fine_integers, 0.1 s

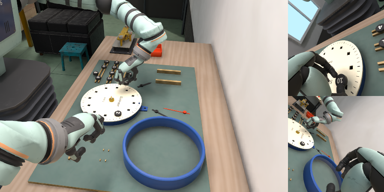R 491 -311 171, 15 27 -95, 45 84 31, 17, tips 14 18 90, 14 60 92, 5 37 62. L 486 76 58, -2 0 -100, 79 62 -2, 9, tips 15 -23 91, 15 -53 92, 5 -37 55. Base. Camera 621 -597 520, -8 79 -60, 99 12 3
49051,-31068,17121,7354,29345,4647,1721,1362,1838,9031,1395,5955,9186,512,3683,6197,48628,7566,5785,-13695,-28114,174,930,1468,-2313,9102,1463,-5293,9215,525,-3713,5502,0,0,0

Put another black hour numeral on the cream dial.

48960,-31013,17189,7345,29336,4636,1715,1305,1813,9027,1346,6019,9204,514,3685,6193,48957,6845,4340,-13745,-28189,201,0,1564,-3414,8595,1663,-4201,8701,524,-3714,5343,-15,-11,-4
